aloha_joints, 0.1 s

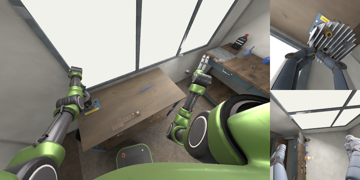R joints 40 10 121 0 -81 0, 548 -613 536, 77 -64 0, 0 0 100, 126, tips 0 -87 139, 12 86 140, -12 85 140. L joints 8 51 35 -32 -99 -56, 721 366 273, 16 0 -99, -65 76 -10, 0, tips 0 10 144, 12 -8 145, -12 -5 146. Torso joints 834. Base. Camera 107 -15 1029, 56 -12 -82, -22 -98 0
[0.139, 0.883, 0.610, -0.559, -1.726, -0.971, 0.00, 0.000, 0.010, 0.144, 0.012, -0.008, 0.145, -0.012, -0.005, 0.146, 0.707, 0.167, 2.114, 0.008, -1.406, -0.007, 1.00, 0.000, -0.087, 0.139, 0.012, 0.086, 0.140, -0.012, 0.085, 0.140, 0.834, 0.000, 0.000, 0.000]

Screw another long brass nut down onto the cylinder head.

[0.114, 0.788, 0.782, -0.700, -1.520, -1.513, 0.00, 0.000, -0.004, 0.138, 0.012, 0.002, 0.141, -0.012, 0.005, 0.141, 0.710, 0.166, 2.115, 0.011, -1.405, -0.009, 1.00, 0.000, -0.087, 0.139, 0.012, 0.087, 0.139, -0.012, 0.086, 0.139, 0.834, 0.000, 0.000, 0.000]
